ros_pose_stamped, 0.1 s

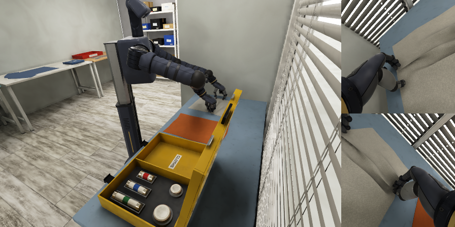R 513 -42 15, 2 0 -100, 93 -36 2, 0, tips 16 37 124, 23 48 125, 6 46 125, -10 43 56, -22 42 51. L 632 169 16, 2 -1 -100, -88 48 -2, 42, tips 15 -19 124, 23 -79 125, 7 -75 125, -10 -40 64, -21 -38 58. Base. Camera 248 -1157 622, -3 88 -48, 100 -1 -7
right_pose: {position: {x: 0.5130, y: -0.0417, z: 0.0148}, orientation: {x: 0.824, y: 0.567, z: 0.006, w: 0.005}}
right_gripper: {position: 0.0000}
right_thumb: {thumb_x: 0.0161, thumb_y: 0.0365, thumb_z: 0.1236}
right_index: {index_x: 0.0229, index_y: 0.0484, index_z: 0.1251}
right_middle: {middle_x: 0.0057, middle_y: 0.0459, middle_z: 0.1246}
right_ring: {ring_x: -0.0100, ring_y: 0.0429, ring_z: 0.0558}
right_little: {little_x: -0.0219, little_y: 0.0419, little_z: 0.0512}
left_pose: {position: {x: 0.6323, y: 0.1687, z: 0.0157}, orientation: {x: -0.509, y: 0.861, z: -0.011, w: 0.005}}
left_gripper: {position: 0.0425}
left_thumb: {thumb_x: 0.0153, thumb_y: -0.0194, thumb_z: 0.1243}
left_index: {index_x: 0.0234, index_y: -0.0791, index_z: 0.1247}
left_middle: {middle_x: 0.0067, middle_y: -0.0747, middle_z: 0.1251}
left_ring: {ring_x: -0.0096, ring_y: -0.0400, ring_z: 0.0641}
left_little: {little_x: -0.0211, little_y: -0.0383, little_z: 0.0577}
base: {forward: 0.0000, left: 0.0000, turn_left: 0.000}

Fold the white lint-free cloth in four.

right_pose: {position: {x: 0.5128, y: -0.0438, z: 0.0089}, orientation: {x: 0.824, y: 0.566, z: 0.004, w: 0.006}}
right_thumb: {thumb_x: 0.0191, thumb_y: 0.0696, thumb_z: 0.1076}
right_index: {index_x: 0.0185, index_y: 0.0320, index_z: 0.1170}
right_middle: {middle_x: 0.0042, middle_y: 0.0301, middle_z: 0.1144}
right_ring: {ring_x: -0.0098, ring_y: 0.0437, ring_z: 0.0554}
right_little: {little_x: -0.0213, little_y: 0.0410, little_z: 0.0519}
left_pose: {position: {x: 0.6329, y: 0.1690, z: 0.0126}, orientation: {x: -0.509, y: 0.861, z: -0.009, w: 0.004}}
left_gripper: {position: 0.0512}
left_thumb: {thumb_x: 0.0148, thumb_y: -0.0165, thumb_z: 0.1249}
left_index: {index_x: 0.0224, index_y: -0.0812, index_z: 0.1247}
left_middle: {middle_x: 0.0058, middle_y: -0.0815, middle_z: 0.1249}
left_ring: {ring_x: -0.0096, ring_y: -0.0402, ring_z: 0.0648}
left_little: {little_x: -0.0210, little_y: -0.0385, little_z: 0.0585}
